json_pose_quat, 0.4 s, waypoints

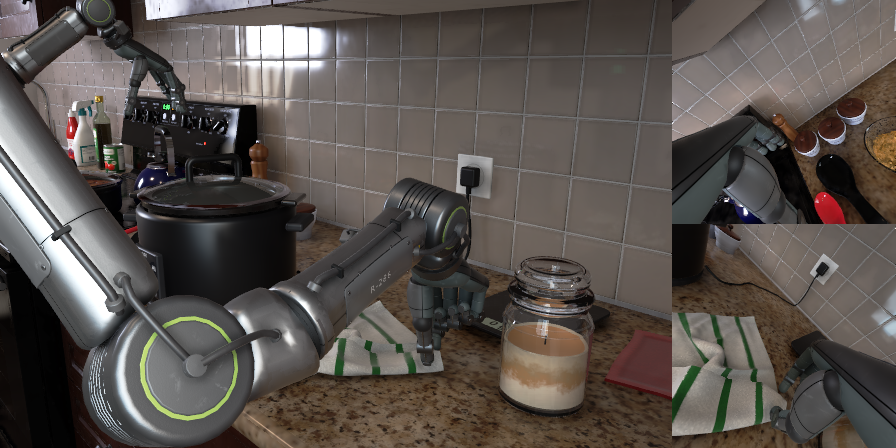R 638 -392 28, 2 1 -100, 93 37 2, 12, tips 18 34 147, 19 75 148, 7 52 87, -12 48 77, -25 46 70. L 688 495 307, 0 0 -100, -100 0 0, 114, tips 18 13 147, 25 -124 148, 5 -124 149, -15 -125 145, -33 -123 122. Camera 37 -846 403, 66 71 -26, 73 -68 0
{"right": {"position": [0.638, -0.392, 0.028], "rotation": [0.007, 0.561, 0.827, 0.009], "gripper": 0.012, "thumb": [0.018, 0.034, 0.147], "index": [0.019, 0.075, 0.148], "middle": [0.007, 0.052, 0.087], "ring": [-0.012, 0.048, 0.077], "little": [-0.025, 0.046, 0.070]}, "left": {"position": [0.688, 0.495, 0.307], "rotation": [0.001, 0.707, -0.707, -0.001], "gripper": 0.114, "thumb": [0.018, 0.013, 0.147], "index": [0.025, -0.124, 0.148], "middle": [0.005, -0.124, 0.149], "ring": [-0.015, -0.125, 0.145], "little": [-0.033, -0.123, 0.122]}}

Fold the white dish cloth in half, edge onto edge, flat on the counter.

{"right": {"position": [0.638, -0.392, 0.023], "rotation": [0.008, 0.562, 0.827, 0.009], "gripper": 0.019, "thumb": [0.018, 0.029, 0.148], "index": [0.018, 0.081, 0.149], "middle": [0.007, 0.052, 0.089], "ring": [-0.012, 0.048, 0.079], "little": [-0.025, 0.046, 0.071]}, "left": {"position": [0.689, 0.496, 0.307], "rotation": [0.001, 0.707, -0.707, 0.000]}}
